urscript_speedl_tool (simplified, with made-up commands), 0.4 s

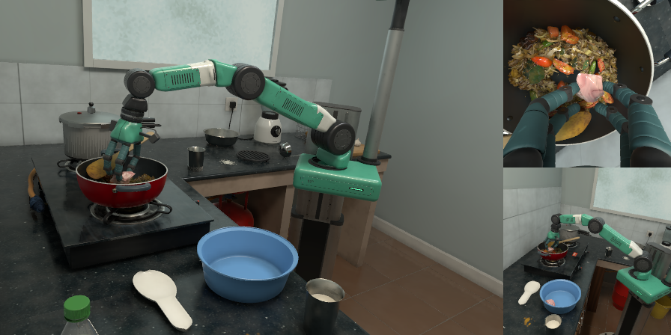R -328 387 1027, -18 98 -9, -19 -12 -97, 31, tips 18 -17 148, 18 30 149, -18 20 146, -18 -20 146. Camera 590, 3 31 95, 99 -11 0

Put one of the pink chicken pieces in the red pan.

speedl(in_tool([0.012, -0.010, 0.085, 0.03, 0.04, -0.01]), a=5)
rq_move(223)
set_thumb([0.000, 0.000, 0.000])
set_index([0.000, 0.000, 0.000])
set_middle([0.000, 0.000, 0.000])
set_ring([0.000, 0.000, 0.000])
